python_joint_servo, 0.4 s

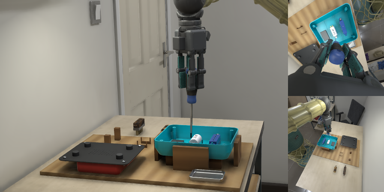R joints 130 22 74 106 -54 -81 31, 600 72 1102, 0 0 -100, -71 71 0, 31. Torso joints 527. Base. Camera 394 1362 1339, 25 -95 -20, -97 -25 -4
arm.servo_j([2.271, 0.387, 1.285, 1.857, -0.948, -1.413, 0.542])
arm.gripper.move(0.031)
torso.move(0.527)
base.move(0.000, 0.000, 0.000)

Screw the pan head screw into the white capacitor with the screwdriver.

arm.servo_j([2.145, 0.412, 1.432, 1.855, -1.037, -1.524, -0.267])
arm.gripper.move(0.000)
